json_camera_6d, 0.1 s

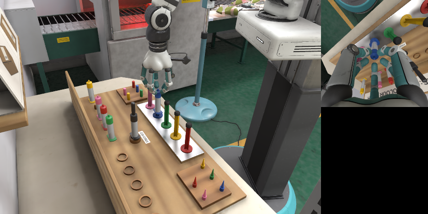R -10 -69 880, -1 82 57, -88 26 -39, 31, tips 0 -25 146, 22 -7 145, 13 19 145, -14 19 145, -22 -7 145. Base. Camera 588, 1 -83 -56
{"arm": {"position": [-0.010, -0.069, 0.880], "rotation": [0.469, 0.504, -0.726, -0.883, 0.259, -0.391], "gripper": 0.031, "thumb": [0.000, -0.025, 0.146], "index": [0.022, -0.007, 0.145], "middle": [0.013, 0.019, 0.145], "ring": [-0.014, 0.019, 0.145], "little": [-0.022, -0.007, 0.145]}, "base": [0.000, 0.000, 0.000]}

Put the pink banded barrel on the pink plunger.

{"arm": {"position": [-0.028, -0.099, 0.860], "rotation": [0.469, 0.504, -0.726, -0.883, 0.259, -0.391], "gripper": 0.037, "thumb": [0.000, -0.027, 0.146], "index": [0.026, -0.008, 0.146], "middle": [0.016, 0.022, 0.146], "ring": [-0.016, 0.022, 0.146], "little": [-0.025, -0.008, 0.146]}, "base": [0.000, 0.000, 0.000]}
